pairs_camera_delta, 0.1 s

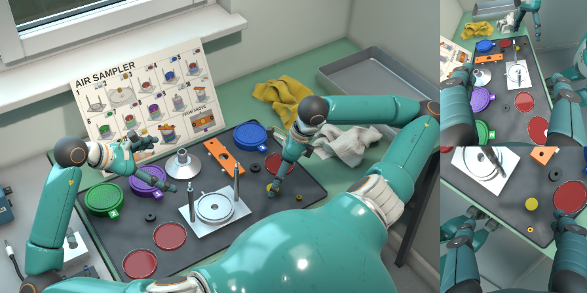R 159 76 1488, -26 69 68, 36 -58 73, 126, tips 0 -75 146, 12 74 147, -12 74 147. L -143 44 1345, 74 13 66, 39 72 -58, 126, tips 0 75 145, 12 -74 147, -12 -74 147. Base. Camera 1222, -1 -72 -70

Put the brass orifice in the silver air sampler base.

R: position x=+8 y=+2 z=+3 rotation rx=+0.0 ry=+3.4 rz=-2.4 | L: position x=+0 y=+0 z=+0
